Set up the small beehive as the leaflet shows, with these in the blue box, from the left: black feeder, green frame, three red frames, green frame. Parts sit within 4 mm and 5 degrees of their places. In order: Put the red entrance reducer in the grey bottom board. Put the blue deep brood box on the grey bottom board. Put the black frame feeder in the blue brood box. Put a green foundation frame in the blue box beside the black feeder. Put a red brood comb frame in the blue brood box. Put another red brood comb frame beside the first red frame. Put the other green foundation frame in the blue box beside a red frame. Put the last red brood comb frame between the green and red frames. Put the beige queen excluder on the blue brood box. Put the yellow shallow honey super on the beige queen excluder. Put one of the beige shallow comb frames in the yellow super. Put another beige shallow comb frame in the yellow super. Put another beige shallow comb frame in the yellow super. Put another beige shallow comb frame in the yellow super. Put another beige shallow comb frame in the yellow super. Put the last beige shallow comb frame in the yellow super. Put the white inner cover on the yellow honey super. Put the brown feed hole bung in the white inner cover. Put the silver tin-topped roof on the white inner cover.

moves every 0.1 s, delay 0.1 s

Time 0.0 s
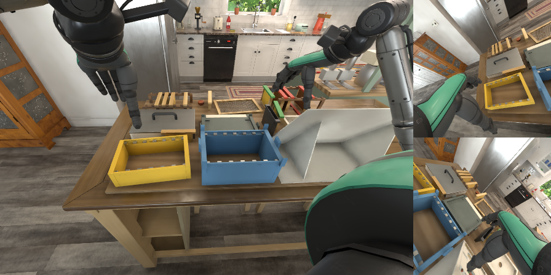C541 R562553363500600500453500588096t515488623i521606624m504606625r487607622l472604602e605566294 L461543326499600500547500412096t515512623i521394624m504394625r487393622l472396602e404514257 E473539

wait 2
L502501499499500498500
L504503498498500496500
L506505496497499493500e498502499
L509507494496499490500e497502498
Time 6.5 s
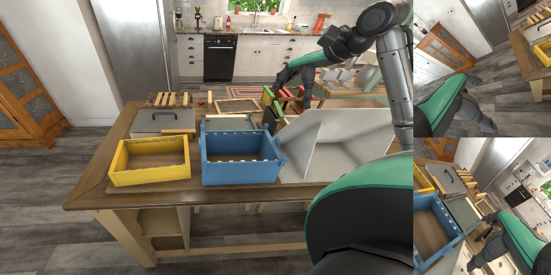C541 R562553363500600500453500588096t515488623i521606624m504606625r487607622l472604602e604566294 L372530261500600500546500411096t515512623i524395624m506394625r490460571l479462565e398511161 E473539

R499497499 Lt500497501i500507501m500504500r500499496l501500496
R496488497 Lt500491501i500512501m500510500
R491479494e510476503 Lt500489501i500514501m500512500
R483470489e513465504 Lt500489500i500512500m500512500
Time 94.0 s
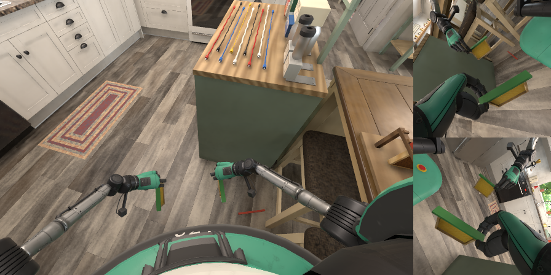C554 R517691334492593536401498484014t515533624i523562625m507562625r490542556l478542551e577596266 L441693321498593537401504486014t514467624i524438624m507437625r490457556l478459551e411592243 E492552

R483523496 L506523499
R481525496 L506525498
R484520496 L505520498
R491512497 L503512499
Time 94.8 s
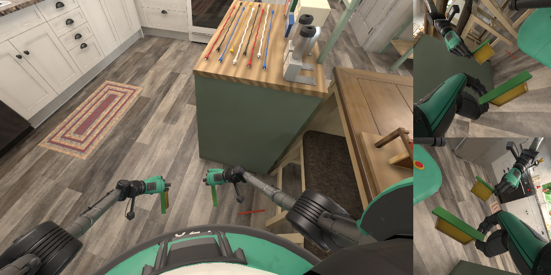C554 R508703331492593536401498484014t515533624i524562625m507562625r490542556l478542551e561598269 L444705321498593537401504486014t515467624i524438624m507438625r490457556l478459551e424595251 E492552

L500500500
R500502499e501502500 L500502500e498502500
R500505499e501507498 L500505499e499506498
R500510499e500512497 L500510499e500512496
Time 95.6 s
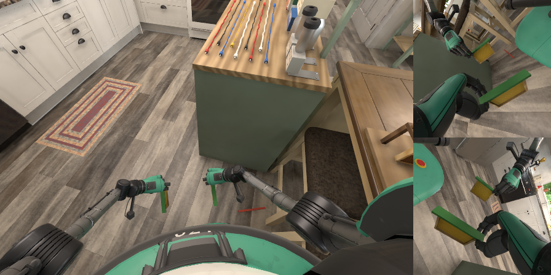C556 R508704329492593536401498484014t516533624i524562625m507562625r490542556l478542551e561600266 L444705318498593536401504486014t515467624i524437625m507438625r490457556l478459551e424598247 E492552

R499526500e495524502 L500527500e505525503
R499525499e498524501 L499525500e502525500
R500521500499500500500e503524499 L499521500e497525495
R501521499e503524499 L500521500e496525495
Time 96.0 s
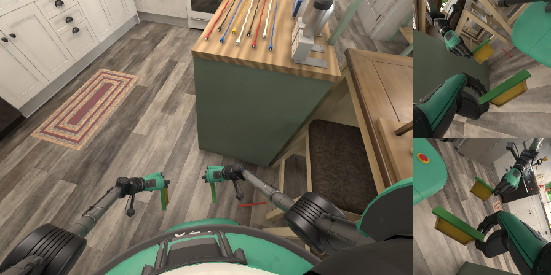C558 R508704325492593536401498484014t516533624i524562625m507562625r490542556l478542551e561600262 L445706315498593536401504486014t515467624i524437625m507438625r490457556l478459551e426598244 E492552

R501522499e503524498 L500521499e497524496
R500520500e505524497 L500520499e496524494
R500519500e506524498 L499520499t502477491i498512496e496524494
R499521499e504524499 L499521500e497524497
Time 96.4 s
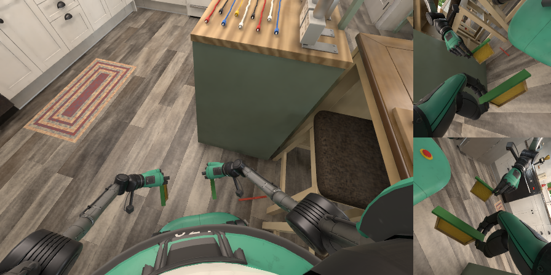C560 R509703321492593535401498484014t516533624i524562625m507562625r490542556l478542551e564601258 L446705310498593536401504486014t515467624i524437625m507438625r490457556l478459551e425598238 E492552

R499521499e504524498 L500521500e497524496
R500521500e504524499 L501521500e497525496
R500520500e505524499 L500521499e496524495
R500519500e506524498 L500519500e495524495
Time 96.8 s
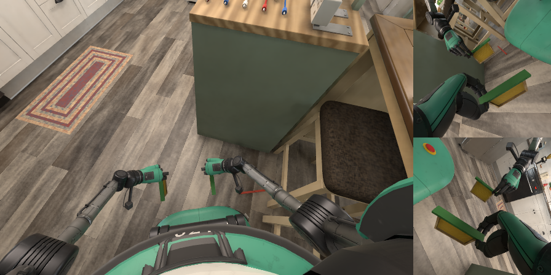C562 R510702316492593535401498484014t516533624i524562625m507562625r490542556l478542551e566600253 L446703306498593536401504486014t515467624i524437625m507438625r490457556l478459551e424598232 E492552

R500521499e505524499 L500521500e496524496
R500521499e505524499 L500521500e496524496
R500520500e506524499 L500519500e496524495
R500520500e505524500 L499520500499499500500e496524496
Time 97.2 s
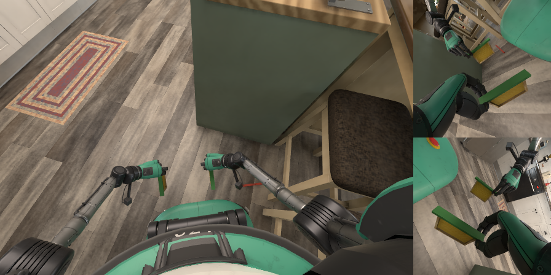C565 R511700311492593535401498484014t516533624i524562625m507562625r490542556l478542551e569599247 L447701301499593536401504486014t515467624i524437625m507438625r490457556l478459551e423597226 E492552

R499520500e505524499 L499521499e496524497
R500521499e505524500 L500521500500500500500e496524497
R500520499e507524499 L500519500e495524496
R500519500e507524500 L500519500e495524496
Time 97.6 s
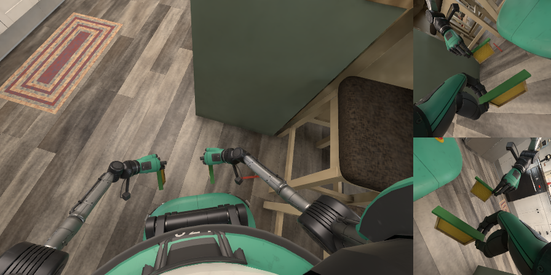C568 R512697305493593535401498484014t516533624i524562625m507562625r490542556l478542551e572598242 L448698295498594535401503486014t515467624i524437625m507438625r490457556l478459551e422596219 E492552

R499519500e506524500 L500520500e496524497
R500520500e506524501 L499520500e496524497
R500519500e507524500 L499519500e495523496
R500519500e507524501 L500520500e495524497
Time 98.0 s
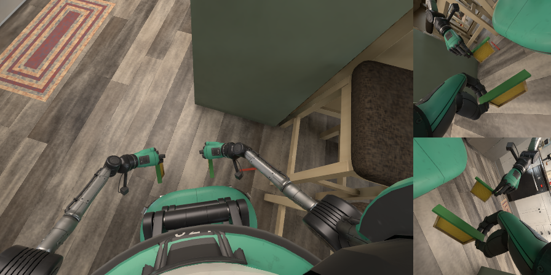C572 R513693300493593535401498485014t516533623i524562625m507562625r490542556l478542551e576596236 L449695290499594535401504486014t515467624i524437625m507438625r490457556l478459551e421594212 E492552

R500519500500500501500e507524501 L500519501e495524497
R500520500e507524501 L500519501e494523497
R499519499e508524501 L500519500e494523497
R499519500e509524502 L500519501e494523497
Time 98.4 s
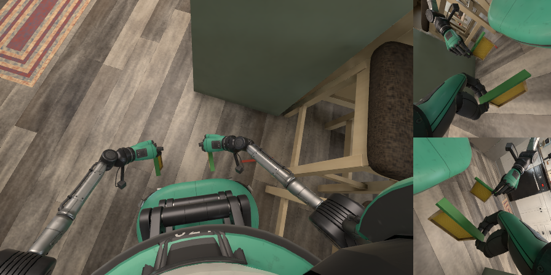C576 R514688294492593535401498485014t515533623i525562625m507563625r490542556l478542551e580593230 L450690284499594535401504487014t515467624i524437625m507438625r490457556l478459551e419590205 E492552

R500518499e510524502 L500517502501500500500e493523496
R500515499t506524491i498491497m499485493e511523501 L500513502e491522495
R499510502501500500500i498491497m499487494e510518502 L500509502e492517496
R500507501e507510504 L499506502501500500500e496510499
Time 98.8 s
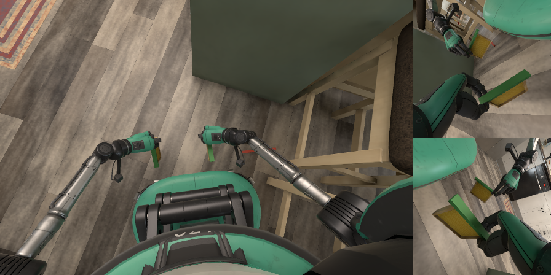C580 R515681288493593535401498485006t514539622i524559624m506560624r490542556l478542551e586588224 L451682279499593536401504487014t515467624i524437625m507438625r490457556l478459551e417585197 E492552

R500502501501500501500e504503504 L499502502e499504500
R500500501t506520492i498489496m499487494e502500503
hold
Rt505519492m500490495
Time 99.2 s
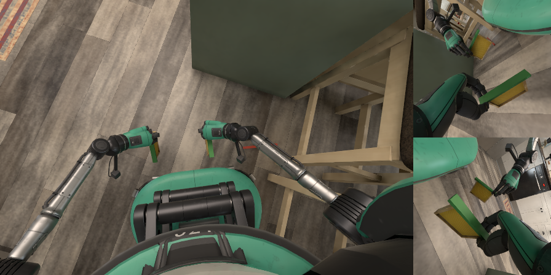C581 R515678288492593536401497485005t515538622i524559625m505558624r490542556l478542551e587586224 L451680278499593537401504488014t515467624i524437625m507438625r490457556l478459551e416583196 E492552

Rt504519492m500492496
Rt503518493i498489497m500493497
Ri498490497
Rt503517494
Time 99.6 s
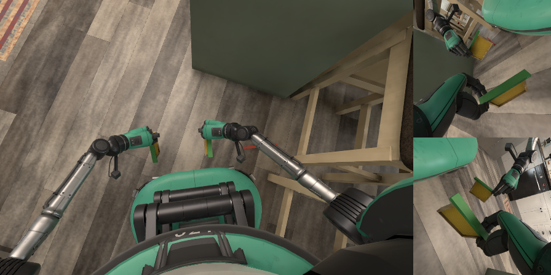C581 R515679288492593536401497485005t516538623i525559625m505557624r490542556l478542551e587586224 L451680278499593537401504488014t515467624i524437625m507438625r490457556l478459551e416583196 E492552

Rt503515495i498491497m500493497
Rt502513495i498492497m500494497 L500500500
Rt502511496i498493498m500496498
R502502499t502509497i499495498
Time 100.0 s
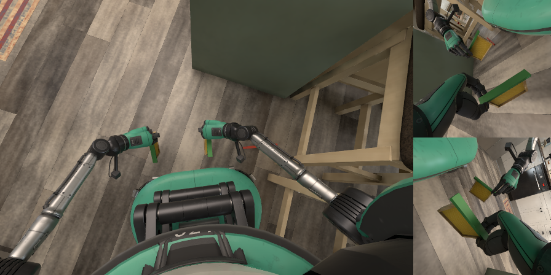C581 R515679288492593537401497486005t516538623i524559625m505557624r490542556l478542551e587586224 L451680278499593537401504488014t515467624i524437625m507438625r490457556l478459551e416583196 E492552

R507504503t502508498i499494498m501497499
R511506508
R514507513t501509497i498492498m501496498
R515507514m500496499
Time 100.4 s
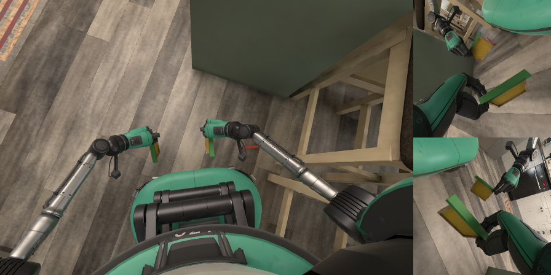C581 R518680291492593536401497485003t516539623i525559625m506556624r490542556l478542551e588586227 L451680278499593537401504488014t515467624i524437625m507438625r490457556l478459551e416583196 E492552

R515507514500500499500t499507498i498494499m500499500
R513506512t500505498
R510504510t500504499i499496498m500501500
R506503505t500502500i499496499m500502501
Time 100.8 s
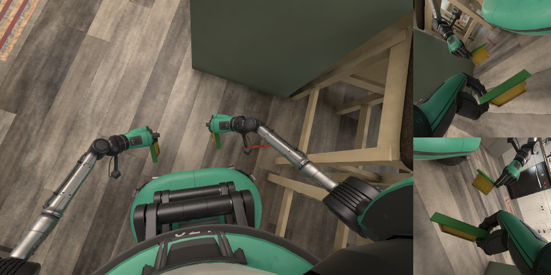C581 R524683296492593536401498485003t516538623i524559626m506554624r490542556l478542551e587586231 L451680278499593537401504488014t515467624i524437625m507438625r490457556l478459551e416583196 E492552

R502501502t500501500i499497499m501503501r500500501l501499501 Lt501477491i498513495m499511495
Rt500501500r500499502l501499502
Rt500499500i499498499r500499503l501499503
R500500500m500502501r500499504l500499503
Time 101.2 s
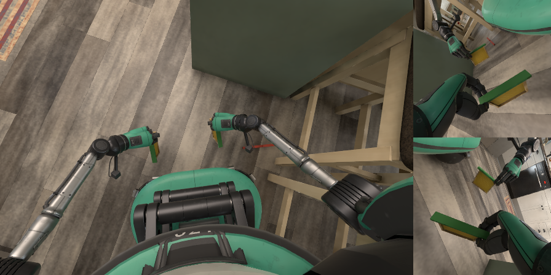C581 R525684297492593536401498485005t515537624i524559626m506556624r490542558l479541552e587586231 L451680278499593537401504488014t514467624i524438624m507437625r490457556l478459551e416583196 E492552

Rm500503501l500499503
Rm500502501r500500503l500499503
Rt500502500r500500502
Rt500503499i500497499m500500501r500500501l501500500
